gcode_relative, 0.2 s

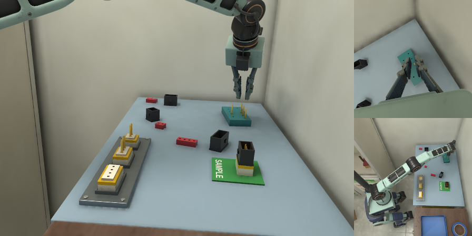R 791 232 88, 32 43 -85, 81 -59 0, 14. Base. Camera 306 -566 301, 31 90 -32, 95 -31 4

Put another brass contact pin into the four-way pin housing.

G91 G1 X0.9 Y0.6 Z-14.9
